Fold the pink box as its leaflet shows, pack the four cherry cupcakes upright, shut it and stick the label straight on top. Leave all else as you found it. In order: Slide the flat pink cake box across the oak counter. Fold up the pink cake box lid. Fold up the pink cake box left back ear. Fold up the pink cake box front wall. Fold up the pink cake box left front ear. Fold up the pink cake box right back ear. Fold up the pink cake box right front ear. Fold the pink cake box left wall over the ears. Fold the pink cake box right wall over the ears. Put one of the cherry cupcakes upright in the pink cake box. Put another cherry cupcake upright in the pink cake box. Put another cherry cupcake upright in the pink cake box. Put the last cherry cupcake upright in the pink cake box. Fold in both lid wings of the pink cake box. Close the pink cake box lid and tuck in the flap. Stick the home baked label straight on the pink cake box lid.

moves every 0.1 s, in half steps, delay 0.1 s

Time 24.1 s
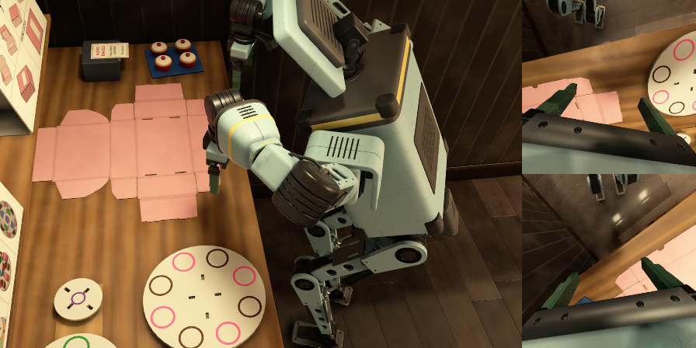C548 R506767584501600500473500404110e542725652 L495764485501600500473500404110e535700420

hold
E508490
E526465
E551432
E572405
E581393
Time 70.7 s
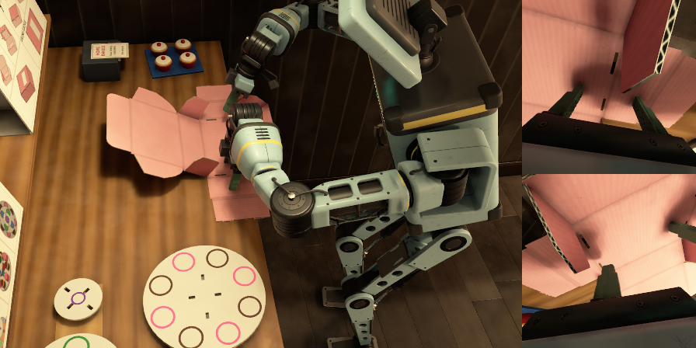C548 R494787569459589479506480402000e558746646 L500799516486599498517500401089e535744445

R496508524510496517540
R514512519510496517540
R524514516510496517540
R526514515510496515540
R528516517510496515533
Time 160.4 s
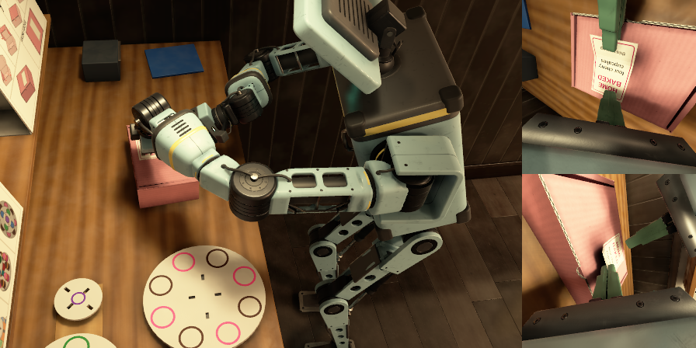C548 R462778524415550484452413487000e521773607 L444778519482590539519542411000e512730446

R504498502 L498528506
R527488518 L500510500
R548480537 L502506500
R544476555e520488555 L502494500
R526476568500500498534e522478569 L508482501
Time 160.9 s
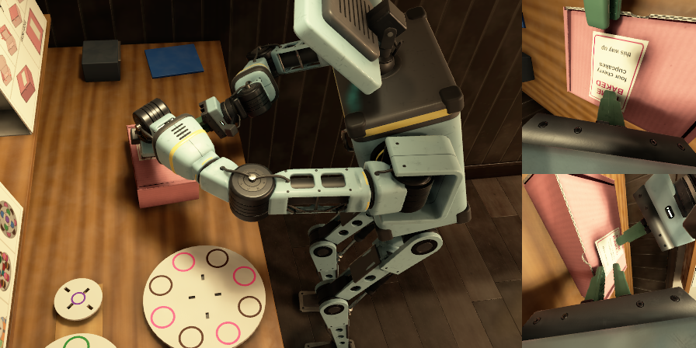C548 R469774532415550484452413487016e524772614 L444780519482590539519542411000e512732446

R511474575e529472574 L529480508e501480480
R503478578500500500500e535472574 L549488513
R497478578e539468576 L559492514
R495478578e543464573 L557498514
R495476576e546460569 L541506511
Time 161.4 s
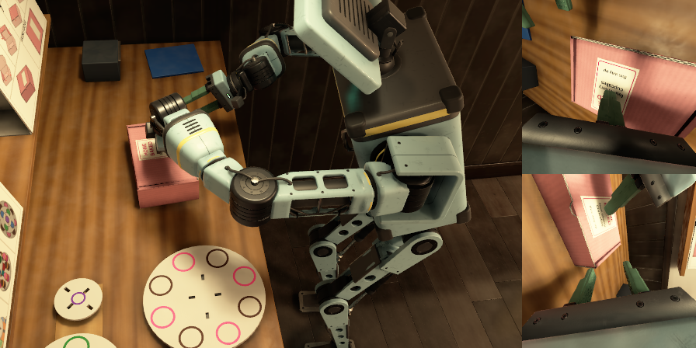C548 R470768553415550484452413487050e534763634 L456777523481590539519542411000e512729439

R497480572e548462563 L526520506
R499488544 L512526503
R499496514 L504518502
L500492498
L501468490500500500540
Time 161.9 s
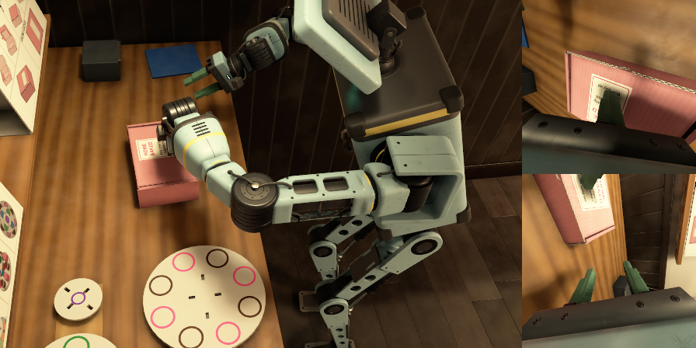C548 R469765563415550484452413487050e540758642 L460780523482590539519542411000e513730438

L508452461500500500540
L514448431500500500540
L515448413500500500540
L516450413500500500528e527472426
L517450415
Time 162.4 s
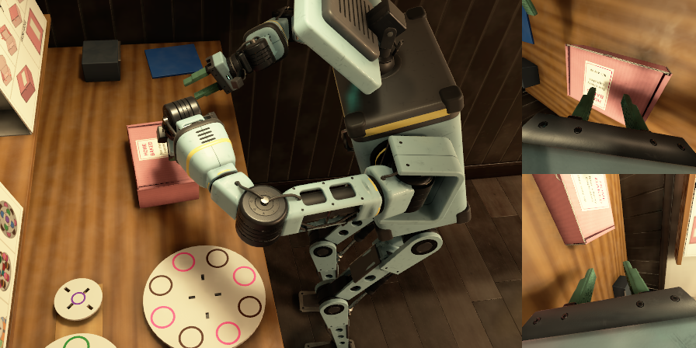C548 R469765562415550484452413487050e540758642 L463767506481590539519542412060e518724422

R500500502 L515452423
L509470451
hold
L500500500
hold
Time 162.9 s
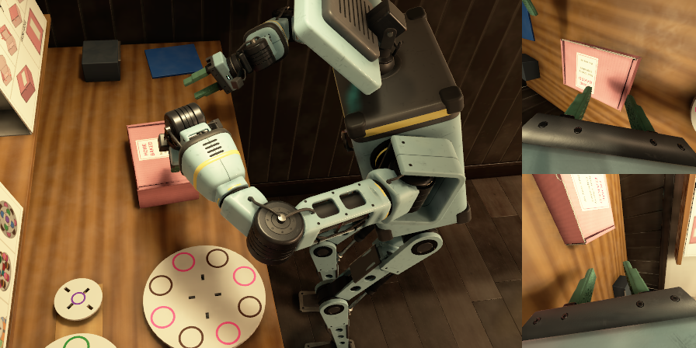C548 R469765563415550484452413487050e540758642 L465760495481590539519542411060e522722413

hold
hold
hold
hold
hold
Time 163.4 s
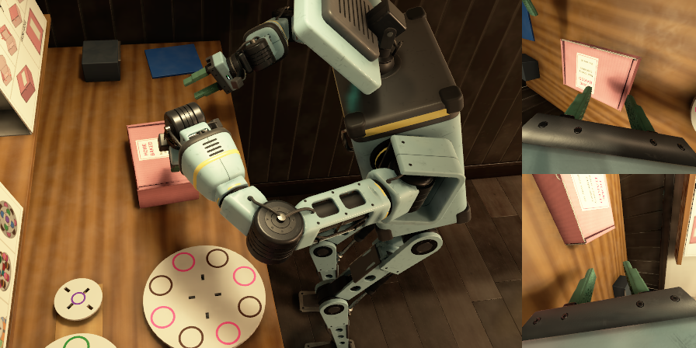C548 R469765563415550484452413487050e540758642 L465760495481590539519542411060e522721413

hold
hold
hold
hold
hold
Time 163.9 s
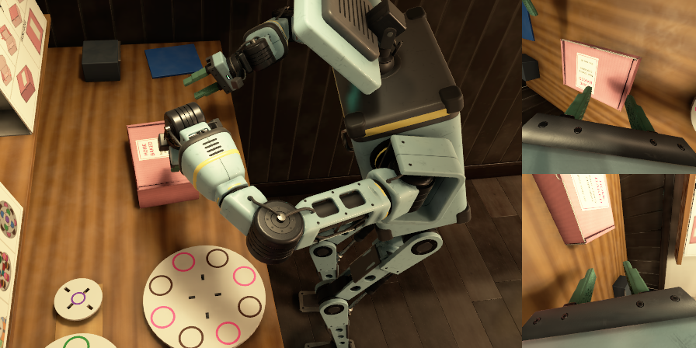C548 R469765563415550484452413487050e540758642 L465760495481590539519542411060e522721413

done
